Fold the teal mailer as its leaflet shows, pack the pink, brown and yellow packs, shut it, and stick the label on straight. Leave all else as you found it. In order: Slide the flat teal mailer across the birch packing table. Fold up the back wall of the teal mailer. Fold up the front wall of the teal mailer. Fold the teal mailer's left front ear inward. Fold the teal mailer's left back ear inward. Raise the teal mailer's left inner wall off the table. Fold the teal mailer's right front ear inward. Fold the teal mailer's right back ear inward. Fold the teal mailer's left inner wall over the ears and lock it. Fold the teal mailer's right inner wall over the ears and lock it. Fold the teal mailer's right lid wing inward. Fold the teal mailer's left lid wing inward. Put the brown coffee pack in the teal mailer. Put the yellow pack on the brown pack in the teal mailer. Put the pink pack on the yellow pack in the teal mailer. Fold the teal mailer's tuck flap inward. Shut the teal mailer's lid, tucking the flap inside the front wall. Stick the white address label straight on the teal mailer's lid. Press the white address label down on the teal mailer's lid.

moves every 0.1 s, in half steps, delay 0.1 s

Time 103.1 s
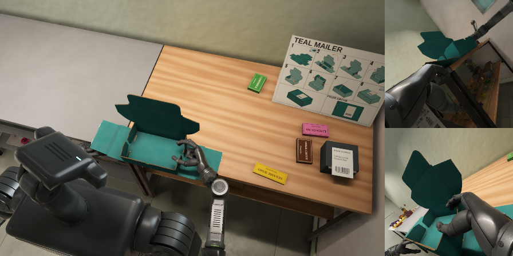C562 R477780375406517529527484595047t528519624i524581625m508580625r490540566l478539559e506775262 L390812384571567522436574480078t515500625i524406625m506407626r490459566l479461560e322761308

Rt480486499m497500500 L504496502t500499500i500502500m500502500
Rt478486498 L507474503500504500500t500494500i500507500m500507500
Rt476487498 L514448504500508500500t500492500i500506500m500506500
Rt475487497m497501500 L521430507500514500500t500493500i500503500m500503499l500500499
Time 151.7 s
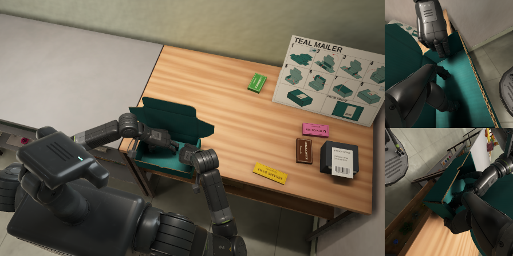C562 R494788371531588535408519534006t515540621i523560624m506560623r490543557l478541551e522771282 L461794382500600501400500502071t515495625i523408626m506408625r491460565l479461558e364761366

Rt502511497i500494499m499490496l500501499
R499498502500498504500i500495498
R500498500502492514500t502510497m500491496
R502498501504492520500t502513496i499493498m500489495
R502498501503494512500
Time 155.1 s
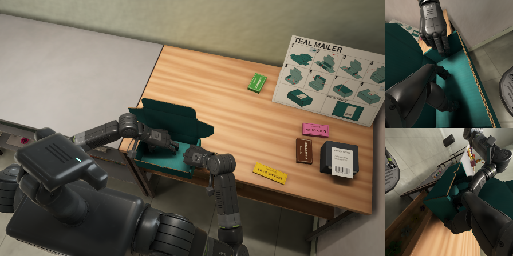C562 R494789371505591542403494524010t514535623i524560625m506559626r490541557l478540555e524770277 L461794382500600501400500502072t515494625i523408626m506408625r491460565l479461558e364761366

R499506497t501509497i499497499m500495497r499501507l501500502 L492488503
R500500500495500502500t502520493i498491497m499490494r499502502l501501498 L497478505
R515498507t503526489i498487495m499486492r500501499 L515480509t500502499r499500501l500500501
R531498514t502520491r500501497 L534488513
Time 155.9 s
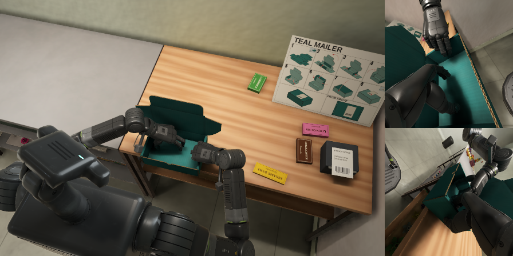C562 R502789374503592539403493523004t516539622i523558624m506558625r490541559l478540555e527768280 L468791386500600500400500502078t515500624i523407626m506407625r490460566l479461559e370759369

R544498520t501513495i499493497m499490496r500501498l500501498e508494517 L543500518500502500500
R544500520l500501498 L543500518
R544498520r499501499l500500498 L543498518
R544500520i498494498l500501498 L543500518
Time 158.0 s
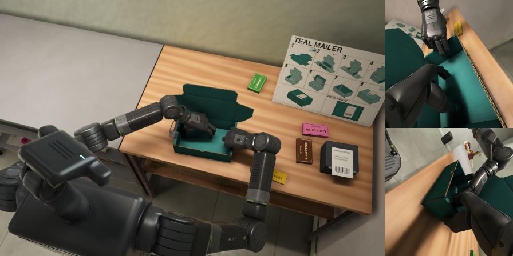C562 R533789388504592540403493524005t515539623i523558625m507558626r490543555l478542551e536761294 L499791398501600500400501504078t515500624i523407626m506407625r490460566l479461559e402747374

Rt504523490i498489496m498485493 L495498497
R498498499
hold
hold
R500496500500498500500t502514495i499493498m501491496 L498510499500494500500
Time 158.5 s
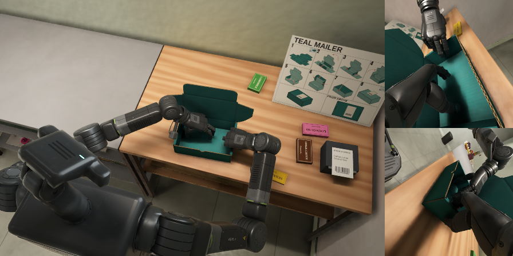C562 R533789388504592540403493524004t515539623i522558625m505558626r490543555l478542551e536761294 L498791398501600500400501504078t515500624i523407626m506407625r490460566l479461559e401748374

R499494502500496500500t500503499i500499499m500498499 L496520500500488500500e491502500
R499490502501496498500t500499500i500501500m500501500 L496530498500488500500e489500504
R497488501499494497500t500499500i500502500m499502500 L496528500500492500500e494498504
R498478499t500499500i500502500m500502500 L495522497
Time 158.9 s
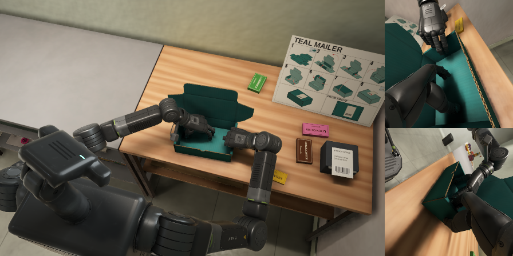C562 R533788388503592540403494522007t514537623i523559625m505559626r490543555l478542551e537760295 L498794398501600500400501498078t515500624i523407626m506408625r490460566l479461559e400748374

R500464500500494500500t500499500i500502500m500502500 L494522499m500498501
R502448501500498500500t500492499i500507500m500508499r500498502l500499502 Lt502498501
R502436501497500501500t500485500i501513500m501512499r500499504 Li501500499m500497501
R504434500495506506500t500486500m501511499r500498507l501498505 Lt502497501
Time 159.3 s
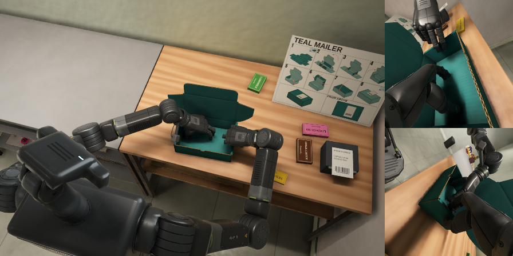C562 R533784388503592540402494519011t515535624i523561625m505562626r490543555l478542551e538758297 L498794398501600500400501497079t514501624i523407626m506408625r490460566l479461559e400747375

R509438500493512510500t500491501m501507500r500500505l501499503 Lm500496501
R513456500489520515500r500500502l501498505 Lt503497500
R518472499487526518500i500501501r500500502 Lt503496500m500495501
R520486500484530521500r500500502
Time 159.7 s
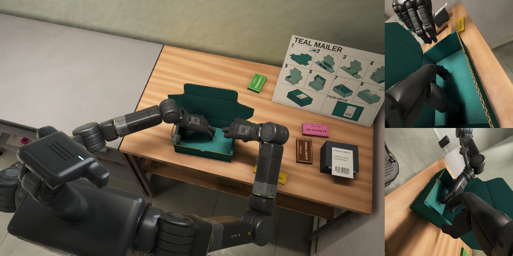C562 R535771387500593536404490526039t514520624i524573625m506574625r490542562l478540556e541755299 L498794398501600500400501497078t514501624i524407625m507408625r490460566l479461559e400747375

R521490498483530523500l501500502 Lt503496501
R521492498483530523500r500500502
R518494499486526520500 Lm499495502
R511498501r500499501 Lt504495501m499494502
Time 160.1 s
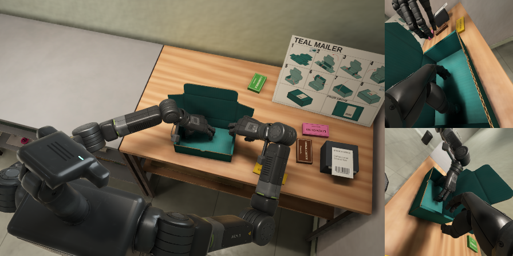C562 R538769386492596526413480546039t514520624i524574626m506574625r490542564l479539559e542754299 L498794398501600500400501497078t514501624i524407625m507408625r490460566l479461559e400747375

Rr500499501
hold
R499500502500500500500 L499500502500500500500m499493501
hold
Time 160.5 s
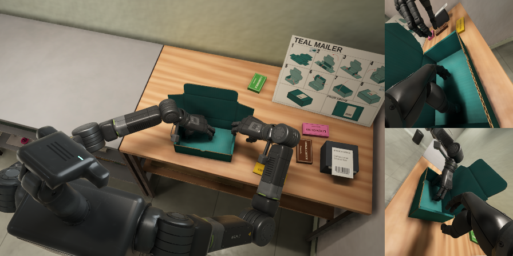C562 R540769386489597523418478552039t514520624i524574626m506574625r490541566l479539560e542754299 L498794398502600501400502497078t514500624i524407625m507408625r490460566l479461559e400747375

Lt503496501
Lt500499500
Lt499500500m500499500
R496496498500502500500 Lm500501500
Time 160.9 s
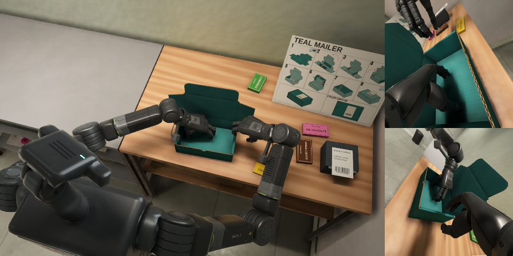C562 R540769386489597523418478553039t514520624i524574626m506574625r490540566l479539560e542754299 L498794399501600500400501497078t518497625i524407625m506402626r490460566l479461559e400747375

R501494498496508505500 L496508498t498502500m500502500
R504494495492514507500 L495516497m500503500
R507494494490516511500 L492522498499500502500t498502500m500503500
R509494495490518513500 L488528497m500503499
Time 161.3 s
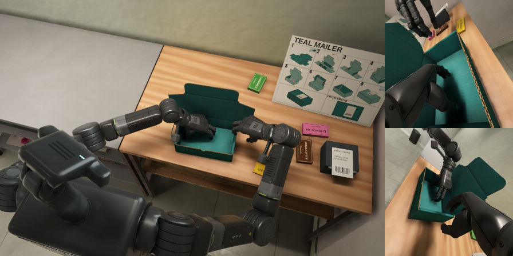C562 R540769386487597521421477557039t514520624i524574626m506574625r490540566l479539560e542754298 L499794399502600500400502497078t517498625i524407625m506403626r490460566l479461559e400747375

R514494498488524516500 L487528499t498502499m501504499
R519494498486528520500
R521494497484530521500 L488528501m501504500
R521492497484530521500
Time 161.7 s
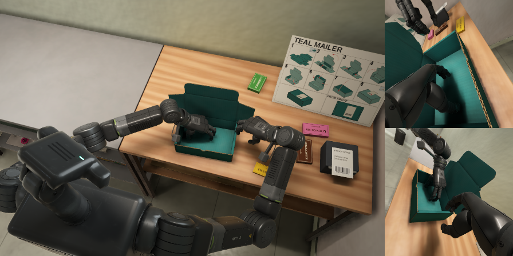C562 R543768385480597516433474570039t514520624i524574626m506574625r490540566l479539560e542754297 L499794398501600500400501497078t515499624i524407625m506404624r490460566l479461559e401747375

R520492500484530521500 Lt498502500m501505501
R521494503485530522500 L487526500498500499500
R521494507485530522500 Lt498502500
R520494509484530521500 Lm501505501
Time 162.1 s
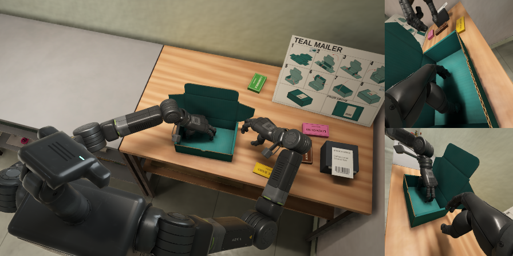C562 R547767384468594511452474584039t514520624i524574626m506574625r490540566l479539560e543754297 L499794398501600500400501497078t515499624i524407625m506405625r490460566l479461559e401747375

R519494511483530523500 Lt499503500m500505501
R518494513484530521500
R517494515484530521500 Lm500505501
R517494515484530521500 Lm500505501
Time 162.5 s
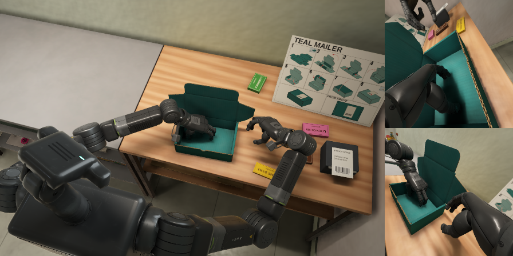C562 R550766386456589509474478594039t514520624i524574626m506574625r490540566l479539560e543753298 L499794398501600500400501496078t515499624i524407625m506406625r490460566l479461559e400747375

R518494513484530521500
R520494514485532522500 Lm500505501
R520494514485532522500 L487528500t499503501
R517494515483532523500 Lm500506501
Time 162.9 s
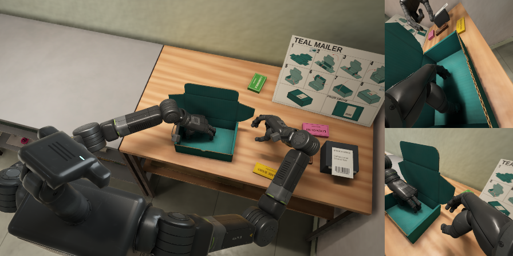C562 R554765388446583510496486599039t514520624i524574626m506574625r490540566l479539560e543752299 L499794398502600500400502497078t515499624i524407625m506406625r490460566l479461559e400747375

R516494514484530521500
R516496512484526519500 Lt499504499
R509496509491518514500
hold
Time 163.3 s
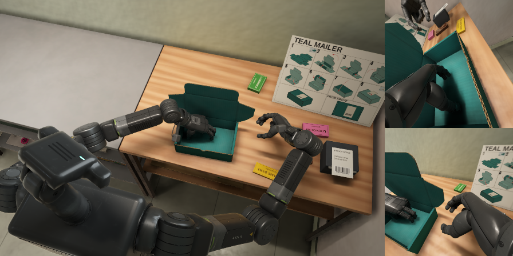C562 R557764391436576513517498598039t514520624i524574626m506574625r490540566l479539560e543752300 L499794398501600500400501497077t515499625i524407625m506407626r490460566l479461559e401747375

Lm501504500
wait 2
Lm500503500
hold
R496498500 Lt499504499
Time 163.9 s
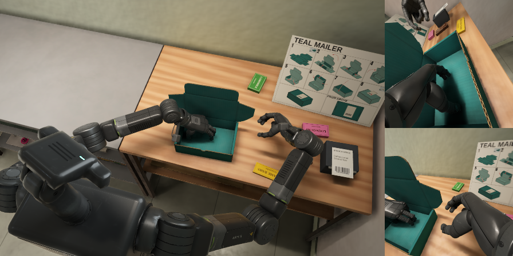C562 R557763391434574514521500598039t514520624i524574626m506574625r490540566l479539560e543752300 L499794398501600500400501497077t515499625i524407625m507408625r490460566l479461559e400747375

hold
hold
Lm500502501
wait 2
R507498528
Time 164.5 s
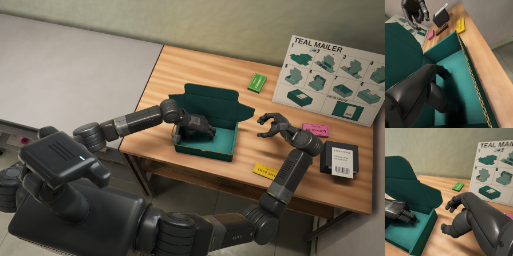C562 R557763391434574514521500598039t514520624i524574626m506574625r490540566l479539560e543752300 L499794398501600500400501497077t515499624i524407625m507407625r490460566l479461559e400747375

R520498571 Lm500502501
R522500605 Lt500505500
R515500615 Lm500502501
R499500597
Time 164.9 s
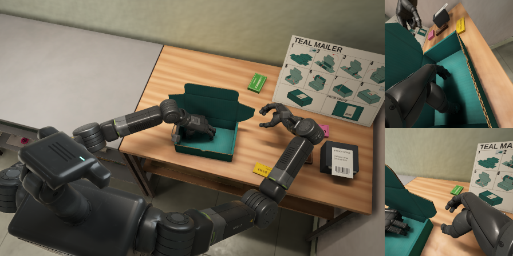C562 R560763405434574514520500598039t514520624i524574626m506574625r490540566l479539560e543747311 L499794398502600500400502497077t515499624i524407625m507407625r490460566l479461559e400747375

R483498574 Lm500501501
R466500544
R455500517
R454502490
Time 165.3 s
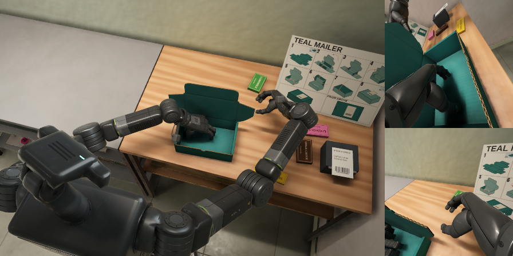C562 R557763417434574514521500598039t514520624i524574626m506574625r490540566l479539560e541739325 L499794398501600500400501497077t515499625i524407625m507408625r490460566l479461559e400747375

R458502472 Lm499500500
R467498458
R473498450t501499500
R473496448 Lt500506499
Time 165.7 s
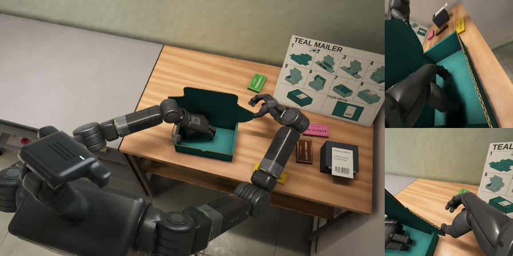C562 R550764412435574514521499598039t514521624i524574626m506574625r490540566l479539560e539747318 L499794398501600500400501497077t515499625i524407625m506407625r490460566l479461559e401747375

R471494449
R463488461 Lm499499501
R457484474t502496501
R451482493t502495501
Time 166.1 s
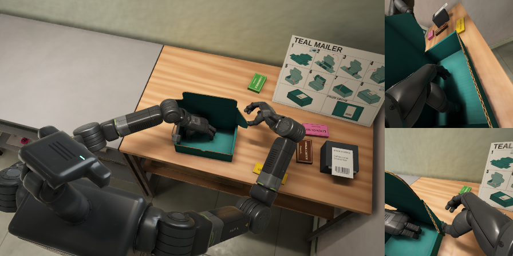C562 R544763403435574515521499598036t513523624i524574626m506574625r490540566l479539560e539753308 L499794398501600500400501497077t515500624i524407625m506408625r490460566l479461559e401747375

R444480507t503494501
R441480517t504494501
R441480523 Lm500498501
R456486519
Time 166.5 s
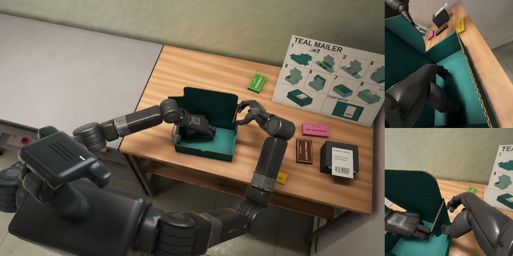C562 R535759404435574514521500598041t513518625i524574626m506574625r490540566l479539560e537756307 L499794398501600500400501497077t515499624i524407625m506407625r490460566l479461559e400747375

R474492512t505498500
Rt505499500
hold
Rt506500500
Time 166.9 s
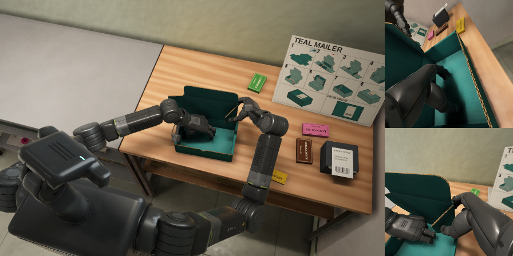C562 R530758406435574514521500598042t514517624i524574626m506574625r490540566l479539560e536756308 L499794398501600500400501497077t515499624i524407625m506407625r490460566l479461559e400747375

Rt503500500i500495500m500497500 Lm500497501
R497498503t502500500i500494500m500495500
R495498506t501500500i500493500m500495500
R494500508i500493500m500495500
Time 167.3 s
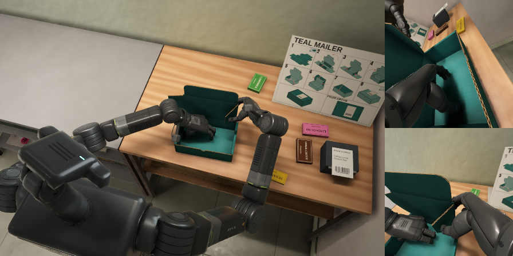C562 R530758406435574514521500598037t513518624i524569626m506571625r490540566l479539560e536756309 L499794398501600500400501497077t515499624i524407625m506407625r490460566l479461559e400747375

R496500509i500493500m500495500 Lt501507499
R497500507i500493499m500495500 Lm499497501
R497500507i500493499m500495500
R496500509i500498500m500495500
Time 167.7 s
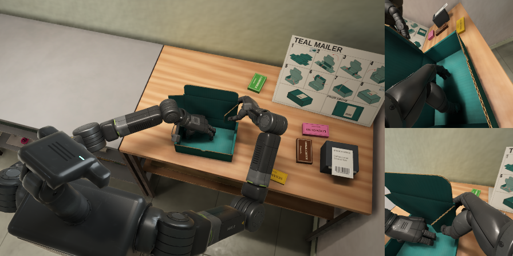C562 R530758407434574514521500598031t513517624i524561626m506565625r490540566l479539560e535756310 L499794398501600500400501497077t515499624i524407625m506407625r490460566l479461559e400747375

R496500509m500495500
R494500508i500501500m500495500 Lm499496501
R494500508m500495500
R496500509m500495500
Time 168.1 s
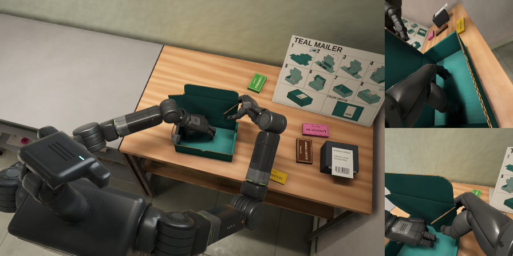C562 R529758408434574514521500598028t513517624i524560626m506559626r490540566l479539560e535756311 L499794398502600500400502497077t515499624i524407625m506407625r490460566l479461559e400747375

R497500507t502505500i500498500m500499500
Rt503518497i499493498m500496497r500500499l500500498 Lt501508500
Rt503529493i498487496m500491495r500500497l500500497 Lm500496501
Rt503532490i497486494m499487492l501500497 Lt501508499
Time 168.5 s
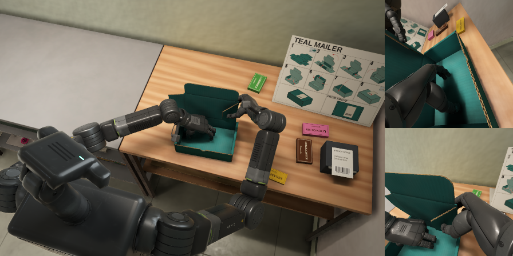C562 R529758409434574514521500598019t515523624i523557625m506556625r490540565l479539559e535756311 L499794398501600500400501497077t515499625i524407625m506407626r490460566l479461559e400747375

R499498502t500515496i498492497m499491496r500500497l501501497
Rt499510497i499492497m500490496r500500497
Rt499509498m500491497l500500498
Rt499512496i499491497m500489496r500500497l500500498 Lt500502499
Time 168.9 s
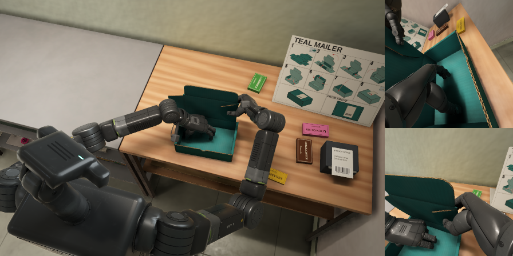C562 R529758409435574514521500598003t515533622i522551623m506551623r490540561l479540555e535756311 L498794398502600500400502497084t515505624i524407625m507405625r490460566l479461559e400747375

Rt499515496i498492498l500500498 Lm499499501
Rt499516495m499490496r500501497l500501498 Lt500498500
R502498501t499517495i499492498m497490496l500501498 Lt500497501
R502498501 Lt500496501m499500501
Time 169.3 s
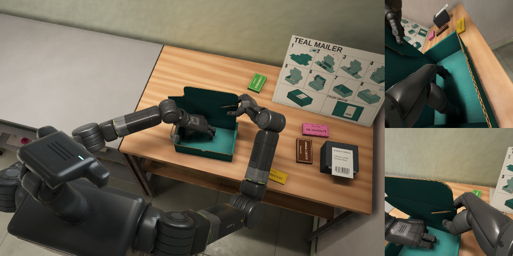C562 R529758409435574514521500598003t515532623i522549624m507549624r490541558l478540553e535756311 L498794398503600500400503497085t515506623i524407625m506405625r490460566l479461559e400748375

Rm498490495r500501498l500501498 Lt500495501
Lt500494501m499501501
Lt500493501
Rt498517495i498495498m498491495r500501500 Lt500492501m499502501
Rt499508498i499497499m499496498 Lt500491501
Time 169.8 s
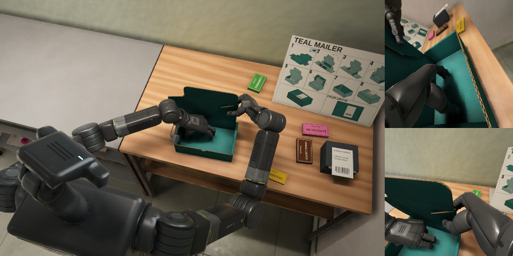C562 R529758409435574514521500598003t515531624i524548624m507549625r490542556l478541551e535756311 L498794398502600500400502497084t515505624i524407625m506404625r490460566l479461559e400748375

R502500496t500499500i500500499m501500500r500499500 Lt500490501m499503501
R503500495i500501500m502501500r500499500 Lt500489501m499504501
R503500495t500499500i500502500m501501500 Lt500489501
R503498495t500499499i500502500m500501499 Lt500488501m499505501
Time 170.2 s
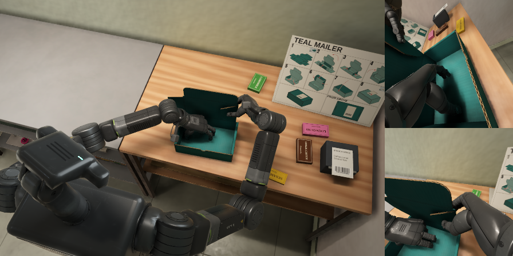C562 R529758408435574514521499598008t516528624i524551625m507551626r490541556l478541551e535756311 L498794398502600500400502497084t515504624i524407625m506404625r490460566l479461559e400747375

R503500495t500499499i500502499m500502499 Lt500487501m499506501
R504500495t500494500i500513500m500513500r500499504l500500503 Lt500486501
R504498495t500488500i499524500m500517498l500499503 Lt500485501m499507501
R503498495t500485500i498523499m499523498r500499507l501498506 Lm500508501
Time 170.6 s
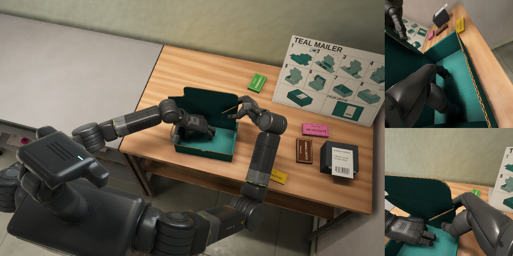C562 R530758407435574514521499598018t515524624i525557625m508557626r490541557l478541551e535756310 L498794398502600500400502497083t515503624i524407625m506404625r490460566l479461559e400747375

R498500495t500487499i499511499m499512499l500499503 Lt500486501
R508500493t501491499i500501500m499504501r500500504l501498503 Lm500508501
R521498488i500497501l501499503
R534498485t501500501r500500502 Lt500488501m500508501
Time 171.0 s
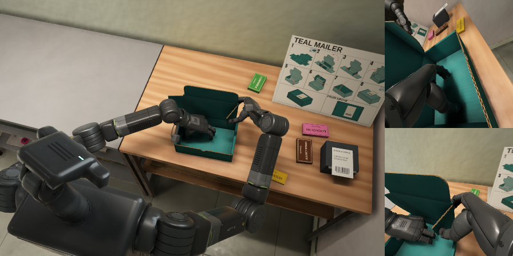C562 R531758405435574514521500598052t515509623i524576625m507576625r490540564l479539557e536756309 L498794398501600500400501497078t515499624i524407625m506405625r490460566l479461559e400747375

R540498485t500505501m500499500 Lm500509501
R543498489t500507501 Lt500490501
R543496493t500507500l500500501 Lt500492502
R535496496t500506500 Lt500493501
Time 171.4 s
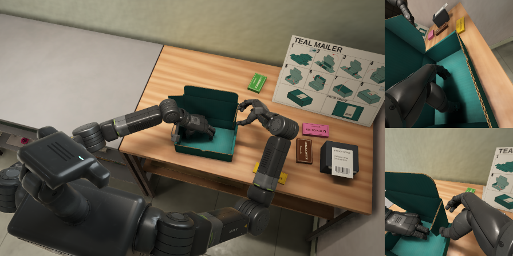C562 R539757403434574514521500598047t515513624i524574625m506574625r490540566l479539559e539754307 L498794398501600500400501497073t515496625i524407625m506408626r490460566l479461559e400747375

R518498499t500505500 Lt499494501
Rt500504500 Lt499495500m500504500
Lt499496500m500503500
hold
Lt499497500m500502500
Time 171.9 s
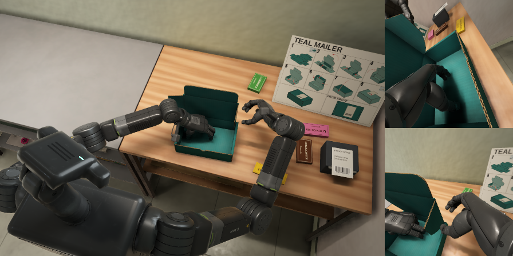C562 R543757402434574514521499598041t515519624i524574625m506574625r490540566l479539560e540753307 L498794398501600500400501497073t515496625i524407625m506409625r490460566l479461559e400747375

Lt499498500
Lm500501501
R497502503 Lt499499500m500500501
Lt499500500
Lm500499501
Lt499501501
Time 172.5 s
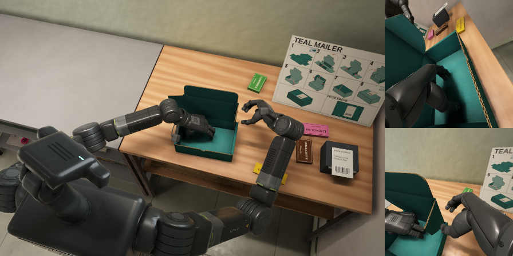C562 R542757402434574514521500598041t515519624i524574625m506574625r490540566l479539560e540753307 L498794398501600500400501497073t515496625i524407625m506409625r490460566l479461559e400747375

Lt499502501m500498501
R499500493499500497500t500496500i500504500m500504500 L488524501t499497500i500506500m500504500
R502502453499496488500t500491500i500510500m500509500 L488504501t500493499i500511501m500509500
R503504409497494479500t500489500i500511500m500510500 L489480499i500514501m500512500
R499508383497492472500t500492500m500507500 L492450494t500491499i500513500
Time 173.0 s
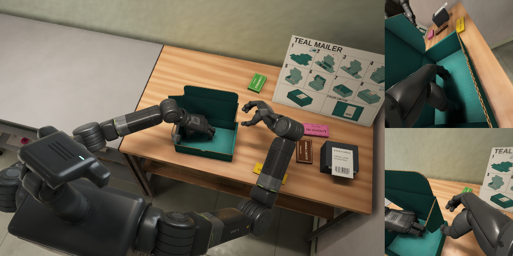C562 R543758399436576514520499598048t515516624i524578625m507578625r490540566l479539560e540754304 L498794398500600500400500497069t515495625i524412625m506410625r490460566l479461559e400747375

R488510382498490471500i500503500e506512392 L498422486t500490500i500505500m500506500
R470514398497488468500e497512406 L493408481i500505500m500505500
R449516424496488465500 L490408480499496497500t500497500m500505500
R425518463497488463500 L481418484495490496500t500497500
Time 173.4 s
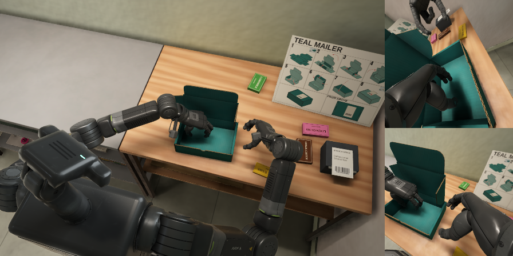C562 R542761378452587509514497599063t515508624i524586625m507585625r490540566l479539560e542756284 L497782396501600500400501497045t515483624i524423626m506422625r490460566l479461559e398744378

R406516494497488463500 L469436490490484493500t500491499i499506499m500505499r500500499l500500499
R390514519495488463500 L456458500486476491500t500499500i499500500m501500500r499500500l501500500
R384514537495488463500 L446476506484470488500t500501500i500499500m500499500
R390516553496488465500e477516584 L443486509482466487500l500500501
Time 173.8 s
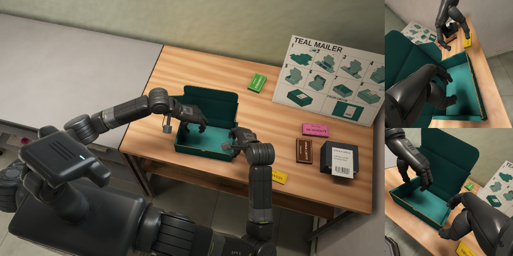C562 R527765374474596504506497600063t515508624i524586625m507585625r490540566l479539560e541757281 L492769394505600495401505487034t515477624i523429625m506428625r490460566l479461559e392743380

R404520564498490471500 L442490511483464485500
R430532567500492476500 L442490511483464485500
R454550562500494480500 L440492510483464485500r501500500
R475572548499496488500 L440490510482466487500e435524483
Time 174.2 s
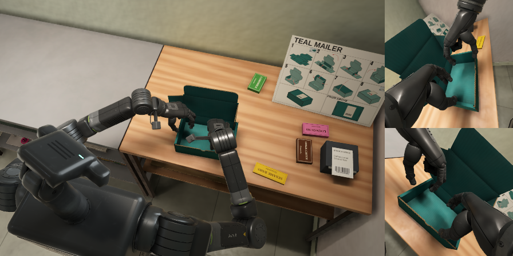C562 R509769386494600501499499600063t515508624i524586625m507585625r490540566l479539560e536760297 L482767396517598486408511463040t515481624i524426626m506426625r489460566l478461560e380749378

R488586532499498493500 L441492508482466487500
R496590514 L442492511484466488500
R497580503 L443492509484464486500
R499564497 L446492512483464485500
